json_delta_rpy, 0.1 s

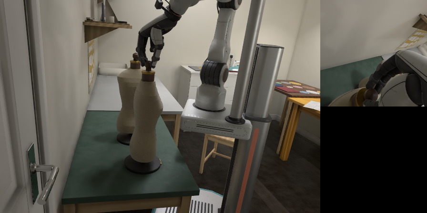R 324 286 470, 1 2 -100, 85 -53 -1, 22, tips 22 45 176, 33 88 178, 9 89 178, -15 61 80, -31 60 73. Base. Camera 86 1209 608, 18 -93 -32, -97 -22 8

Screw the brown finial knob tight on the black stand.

{"arm": {"position": {"x": 0.4, "y": 0.1, "z": 0.0}, "rotation": {"roll": -0.1, "pitch": -0.1, "yaw": -11.9}, "grip": 0.06}}
